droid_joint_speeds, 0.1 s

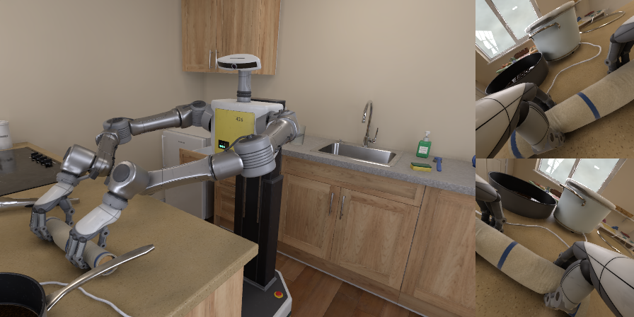R joints 72 41 -74 82 52 -55 66, 815 -122 927, 0 13 -99, 100 5 0, 35, tips 14 23 134, 25 74 136, 7 73 135, -12 74 132. L joints 81 36 -89 81 52 -54 84, 808 55 927, 1 -13 -99, -100 -5 0, 31, tips 15 -26 134, 25 -74 135, 7 -73 135, -11 -73 132. Torso joints 712. Base. Camera 1099 744 1400, -77 -57 -28, -60 80 4

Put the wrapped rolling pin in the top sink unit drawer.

[0.00, 0.00, 0.00, 0.00, 0.00, 0.00, 0.00, 0.81, 0.000, 0.022, -0.010, -0.001, -0.009, 0.001, 0.008, -0.010, 0.001, 0.000, 0.000, 0.000, 0.00, 0.00, 0.00, 0.00, 0.00, 0.00, 0.00, 0.84, 0.000, 0.011, 0.000, 0.000, 0.000, 0.000, 0.000, 0.000, 0.000, 0.000, 0.000, 0.000, 0.000, 0.000, 0.000, 0.00]
